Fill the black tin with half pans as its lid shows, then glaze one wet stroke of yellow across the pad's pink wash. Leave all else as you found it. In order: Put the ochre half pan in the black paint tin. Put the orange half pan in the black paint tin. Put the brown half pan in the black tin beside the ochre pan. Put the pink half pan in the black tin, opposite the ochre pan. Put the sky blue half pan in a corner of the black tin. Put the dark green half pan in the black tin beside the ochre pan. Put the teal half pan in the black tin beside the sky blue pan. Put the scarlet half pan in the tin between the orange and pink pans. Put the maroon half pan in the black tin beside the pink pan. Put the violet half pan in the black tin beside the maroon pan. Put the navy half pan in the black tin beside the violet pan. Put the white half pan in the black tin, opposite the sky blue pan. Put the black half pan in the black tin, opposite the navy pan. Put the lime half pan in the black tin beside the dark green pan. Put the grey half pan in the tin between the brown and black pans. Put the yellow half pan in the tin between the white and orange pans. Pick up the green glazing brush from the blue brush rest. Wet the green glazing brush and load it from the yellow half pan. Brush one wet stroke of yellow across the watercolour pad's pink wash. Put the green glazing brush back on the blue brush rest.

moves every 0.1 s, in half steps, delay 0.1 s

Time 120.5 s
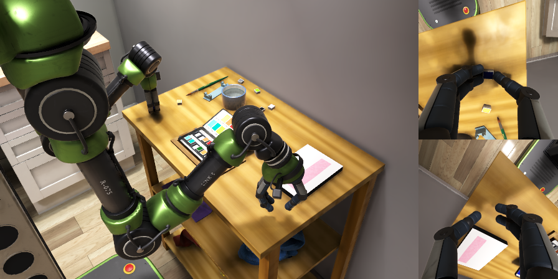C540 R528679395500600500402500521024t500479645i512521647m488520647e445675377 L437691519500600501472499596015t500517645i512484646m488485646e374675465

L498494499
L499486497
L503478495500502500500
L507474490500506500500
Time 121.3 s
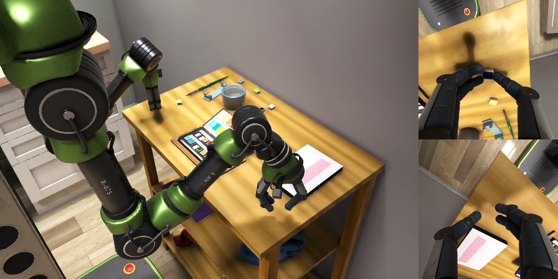C540 R528679395500600500402500521024t500479645i512521647m488520647e445675377 L441686514500600501480499598015t500516645i512484646m488485646e378675466

L574490415498544499500
L577490410500546500500
L580490409500546500500
L578492408499546497500
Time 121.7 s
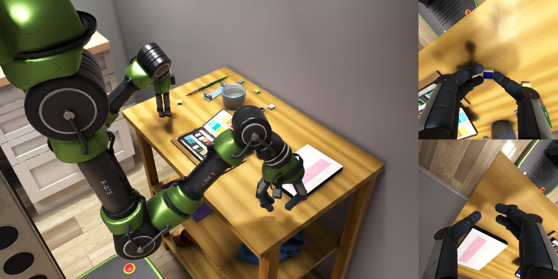C540 R528679395500600500402500521024t500479645i512521647m488520647e445675377 L453685501500600500502500600015t500516645i512484646m488485646e381674465

L577492410498546499500
L577492410498546499500
L579490411498546499500
L579492411498546499500
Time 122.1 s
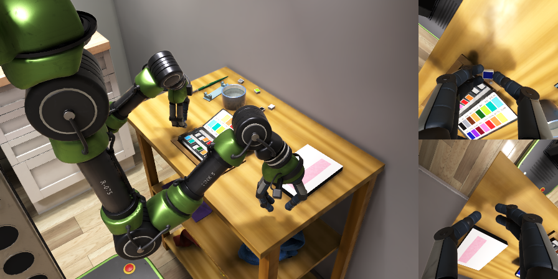C540 R528679395500600500402500521024t500479645i512521647m488520647e445675377 L468683483499600500534500594015t500516645i512484646m488485646e391673463

L577494410499546497500
L577496410499546497500
L577496410499546497500
L576500411498546499500
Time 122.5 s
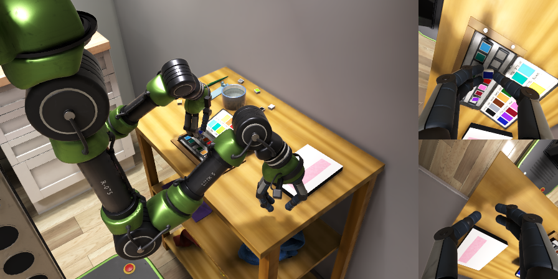C540 R528679395500600500402500521024t500479645i512521647m488520647e445675377 L483682467500600500558500581015t500516645i512484646m488485646e399670459

L572504416498544499500
L564508425498538499500
L551510443499530497500
L535512460499522497500
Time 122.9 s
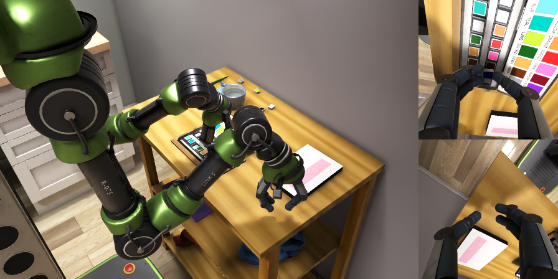C540 R528679395500600500402500521024t500479645i512521647m488520647e445675377 L494683455499600500575500566015t500516645i512484646m488485646e406667456

L517512477
L506512489
L499508497
L497506501
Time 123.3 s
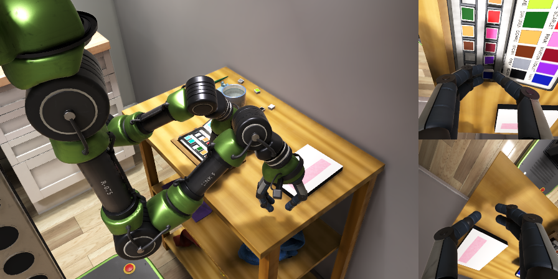C540 R528679395500600500402500521024t500479645i512521647m488520647e445675377 L499686449500600500581500558015t500516645i512484646m488485646e408666454

hold
hold
L497500501
hold
hold
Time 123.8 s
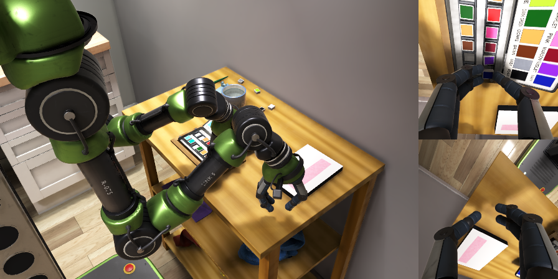C540 R528679395500600500402500521024t500479645i512521647m488520647e445675377 L499686449501600500581500558015t500516645i512484646m488485646e407667454

L497504501
L497510501
L497512501
L497510501
L499512502
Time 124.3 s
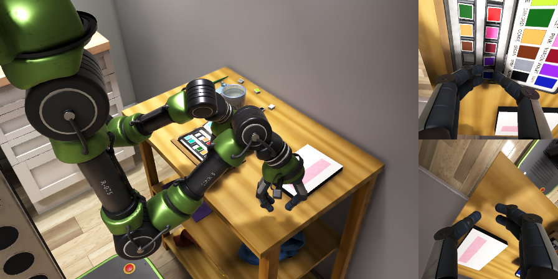C540 R528679395500600500402500521024t500479645i512521647m488520647e445675377 L499687449501600500581500558015t500516645i512484646m488485646e407667454

L499512502t500497500m500502500
L499512502t500499500i500501500m500501501
Lt500501500i500499500m500499501
L499512502502500501500t500502499i500497500m500498501
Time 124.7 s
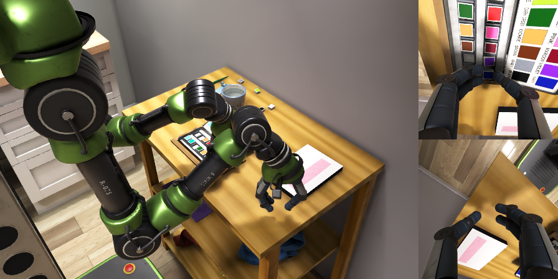C540 R528679395500600500402500521024t500479645i512521647m488520647e445675377 L499688449501600499581500558016t500517646i512484646m488485645e407667455

Lm500497501
hold
Li500501500
L497510501i500501500
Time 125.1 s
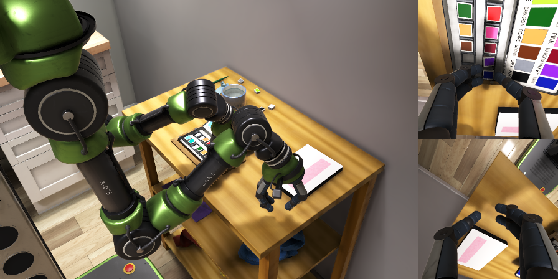C540 R528679395500600500402500521024t500479645i512521647m488520647e445675377 L499688449500600499582500558019t500519645i512481646m488484644e407667455

Lm500497503
hold
L497508501
L497500501m500496504
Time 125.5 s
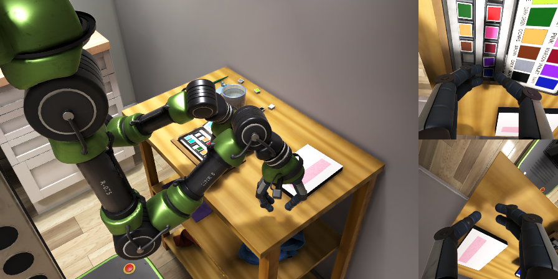C540 R528679395500600500402500521024t500479645i512521647m488520647e445675377 L499688449500600499582500558019t500519645i512482646m488484644e407667455

L498492504t500501500i500499500m500495504
L501482507502498501500m500494504
L506472514502496501500
L516466529500492500500t500501500i500499500m500497500
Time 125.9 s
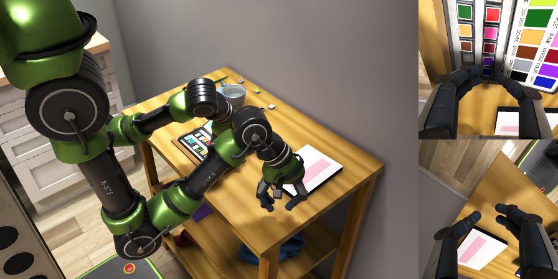C540 R528679395500600500402500521024t500479645i512521647m488520647e445675377 L499687450500600499581500558021t500519645i512482646m488481647e408666455

L528464546501486498500t500502500m500500498
L542464570501480498500i500499500
L553464587500476500500
L565468600500472500500t500501501
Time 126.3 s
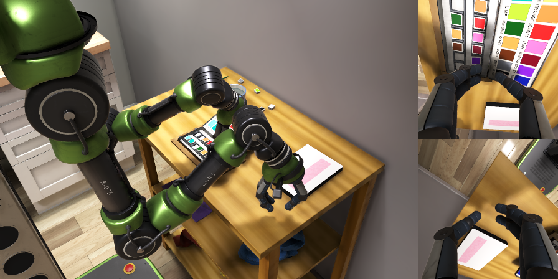C540 R528679395500600500402500521024t500479645i512521647m488520647e445675377 L505680459500600500576500565024t500521645i512481646m488480646e416662457

L568476606500470500500
L571486610501468498500
L570498612501468498500i500499500
L570510612501468498500
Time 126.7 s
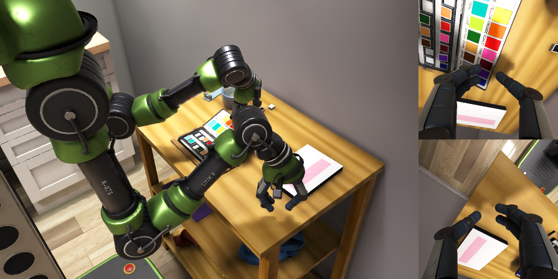C540 R528679395500600500402500521024t500479645i512521647m488520647e445675377 L518677477500600499562501578025t500522646i512480646m488480646e429654464

L568520611501468498500
L568526611501468498500
L565528604501470498500
L559528594501474498500
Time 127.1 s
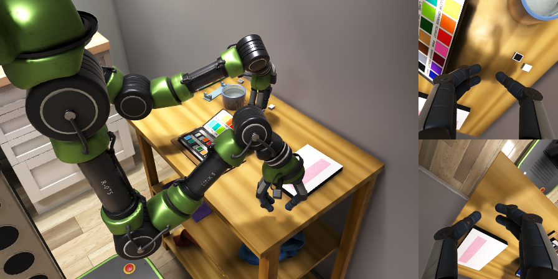C540 R528679395500600500402500521024t500479645i512521647m488520647e445675377 L529680494500600499548501588026t500522646i512480646m488480646e437645470

L547524577501478498500
L534520559501484498500
L521516538501488498500
L510514519
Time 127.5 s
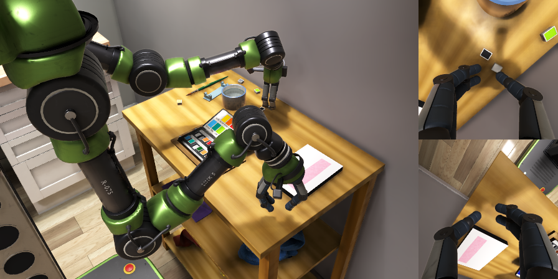C540 R528679395500600500402500521024t500479645i512521647m488520647e445675377 L539685510500600499534501594026t500522646i512480646m488480646e448629478

L503512506
L499508502
L496504500
L496502500
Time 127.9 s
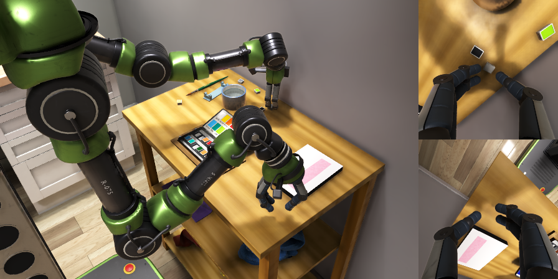C540 R528679395500600500402500521024t500479645i512521647m488520647e445675377 L540687511500600500533500595026t500522646i512480646m488480646e449628478

hold
hold
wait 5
L496496500
hold
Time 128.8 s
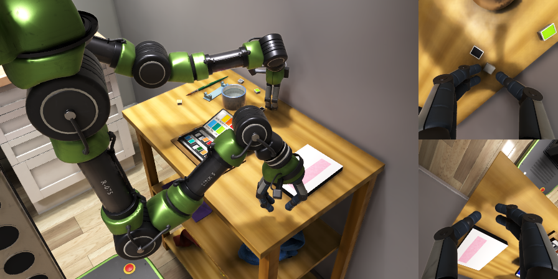C540 R528679395500600500402500521024t500479645i512521647m488520647e445675377 L540688511500600500533500595026t500522646i512480646m488480646e449628478

hold
hold
L497506501
L497514501
L497516501
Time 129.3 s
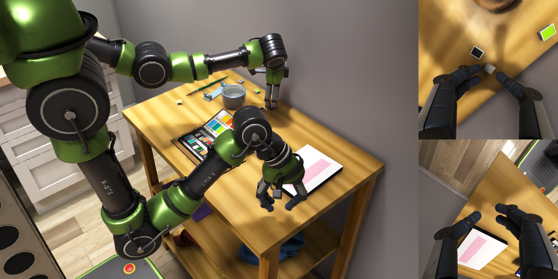C540 R528679395500600500402500521024t500479645i512521647m488520647e445675377 L540688511500600500533500595026t500522646i512480646m488480646e449628478

L497514501
L497508501
L496504500t500495500i500503501m500503501
L496502500t500494500i500504501m500504501
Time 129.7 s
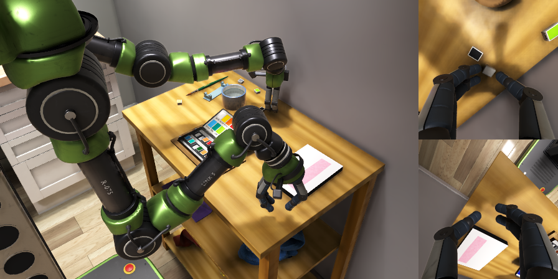C540 R528679395500600500402500521024t500479645i512521647m488520647e445675377 L540691512500600500533500595026t500522646i512480646m488480646e449627478

L496502500t500494500i500504500m500505500
Lt500495500i500506500m500506500
Lt500496499i500503499m500503499
Lt500495498i500504499m500504499
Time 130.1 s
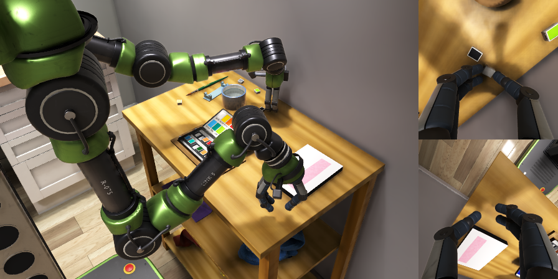C540 R528679395500600500402500521024t500479645i512521647m488520647e445675377 L540691512500600500533500595015t500516646i512484647m488485647e449627478

hold
Lt500495498i500505498m500503499
L496500500i500504499
L496494500
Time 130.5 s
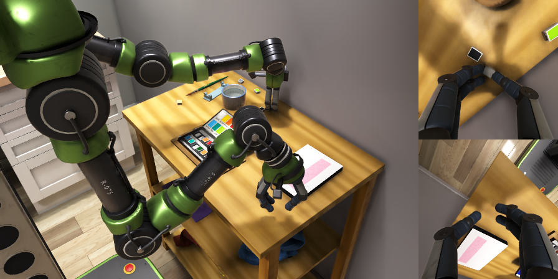C540 R528679395500600500402500521024t500479645i512521647m488520647e445675377 L540691512500600500533500595011t500515645i512485646m488488646e449627478

L496484500t500496499
L492474498
L485468494i500506498
L471466487500502500500
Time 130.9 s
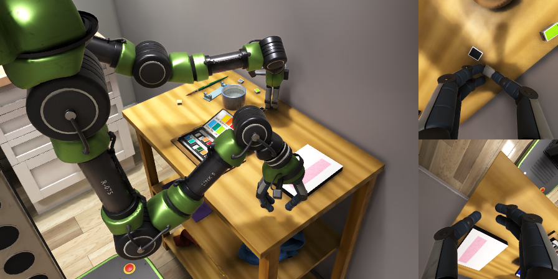C540 R528679395500600500402500521024t500479645i512521647m488520647e445675377 L540688511500600500533500595011t500514645i512484647m488489645e448629478

L455466478
L434466467500506500500
L414464457500506500500
L399464451500508500500
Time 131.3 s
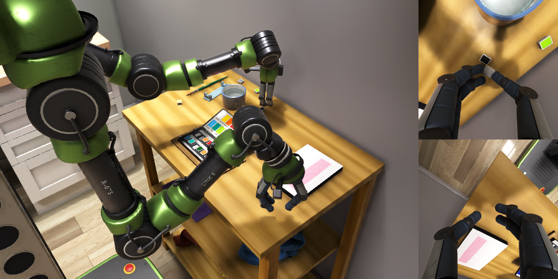C540 R528679395500600500402500521024t500479645i512521647m488520647e445675377 L532682507501600500535500594011t500514645i512484647m488489645e439642475

L392466447499508502500
L387472445499508502500
L386478442499508502500
L385492444499508502500
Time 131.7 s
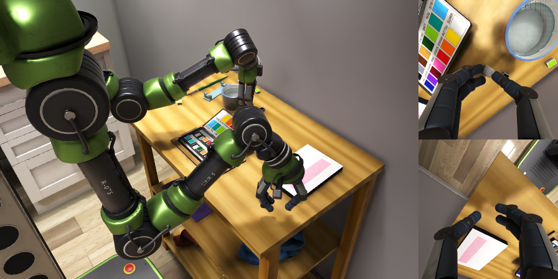C540 R528679395500600500402500521024t500479645i512521647m488520647e445675377 L513677498501600500539500592011t500514645i512484647m488489645e425656470

L387504445499508502500
L387520445499508502500
L390530446499508502500
L400534449501508503500
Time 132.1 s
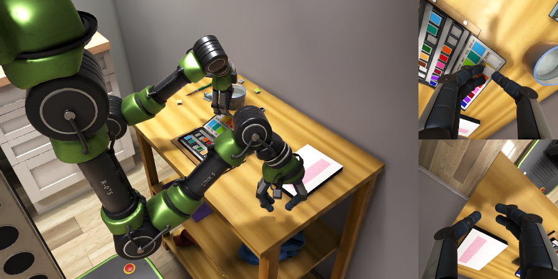C540 R528679395500600500402500521024t500479645i512521647m488520647e445675377 L494678488501600500543500590011t500514645i512484647m488489645e409666465

L414532457499506502500
L435526468499506502500
L453522477
L473518488
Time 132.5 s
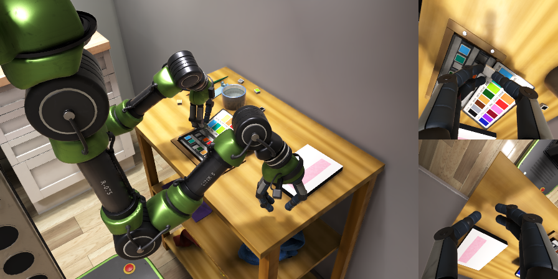C540 R528679395500600500402500521024t500479645i512521647m488520647e445675377 L480683481500600500547500588011t500514645i512484647m488489645e396671463

L488514493
L496510500
L500506500
hold
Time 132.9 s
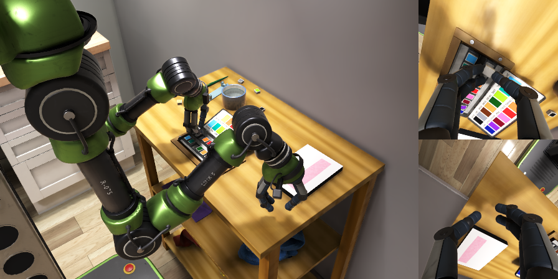C540 R528679395500600500402500521024t500479645i512521647m488520647e445675377 L478686480500600500548500588011t500514645i512484647m488489645e394672463

hold
L497500501
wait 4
L498500499
hold
hold
L499502502501496498500
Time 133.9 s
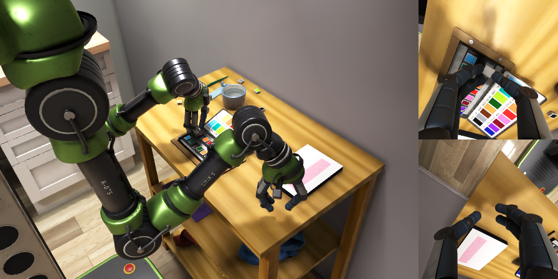C540 R528679395500600500402500521024t500479645i512521647m488520647e445675377 L478687480500600500547500588011t500514645i512484647m488489645e394672463

L499506502501492498500
L499508502
L497508501
L497508501
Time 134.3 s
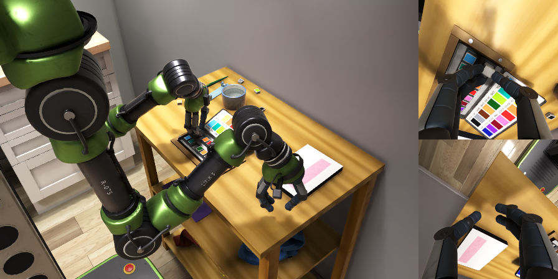C540 R528679395500600500402500521024t500479645i512521647m488520647e445675377 L478688480501600500544500590011t500514645i512484647m488489645e393672463

Lt500498500i500505498
L497504501t500499500i500502499
Lt500501500i500499500m500499500
Lt500503500i500498500m500497500
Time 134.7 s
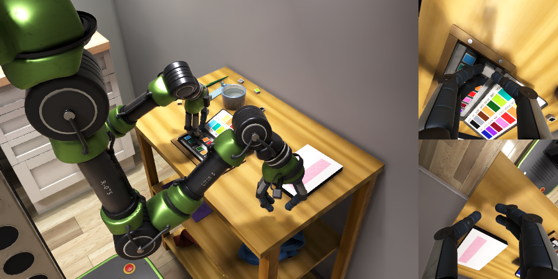C540 R528679395500600500402500521024t500479645i512521647m488520647e445675377 L478688480501600500544500590011t500514645i512483647m488489645e393672463

Lt500504500i500497500m500496500
Lt500505500i500497500m500496500
Lt500506501
Lt500506501i500499500
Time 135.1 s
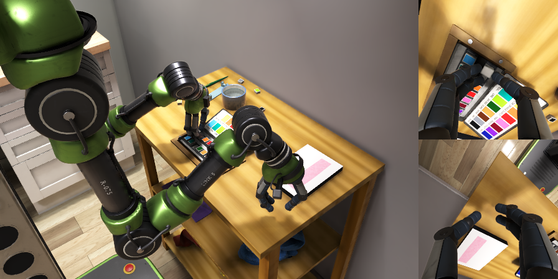C540 R528679395500600500402500521024t500479645i512521647m488520647e445675377 L478689480500600500544500590016t500515644i512480647m488485645e393672463

Lt500507502
L499492502t500507502i500501500
L499484502t500509502i500500499m500497501
L504476505t500510502
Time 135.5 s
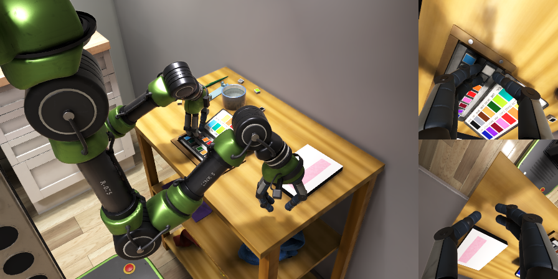C540 R528679395500600500402500521024t500479645i512521647m488520647e445675377 L478688480500600500544500590019t500517645i512479647m488484645e393672463

L510470507500502500500t500509502m500496501
L524468515500508500500t500503500
L538466522500514500500t500497499
L560466536500520500500
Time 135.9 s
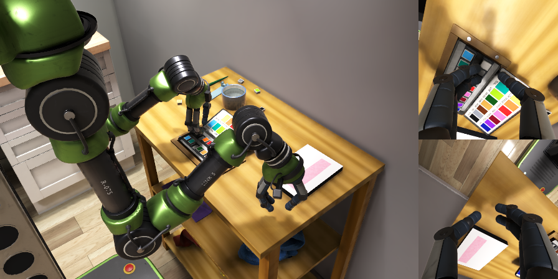C540 R528679395500600500402500521024t500479645i512521647m488520647e445675377 L481683482500600500547500588029t500526646i512479646m488481646e399670463

L579464547500524500500t500497500
L593468556500528500500
L601474561501532498500t500499500
L604486564501534498500
